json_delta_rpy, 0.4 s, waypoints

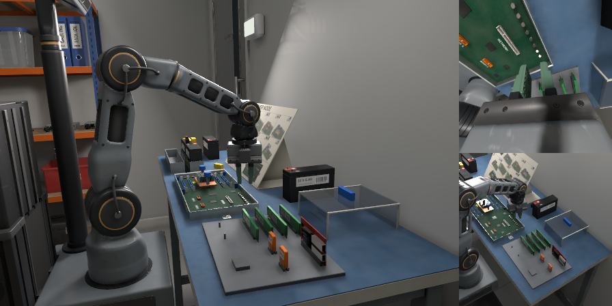R 414 95 90, 0 1 -100, 96 -28 -1, 20. Base. Camera 152 -783 362, 24 95 -21, 97 -25 -3

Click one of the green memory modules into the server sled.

{"arm": {"position": {"x": 59.3, "y": -150.9, "z": -13.6}, "rotation": {"roll": -0.7, "pitch": 0.0, "yaw": 13.2}}}
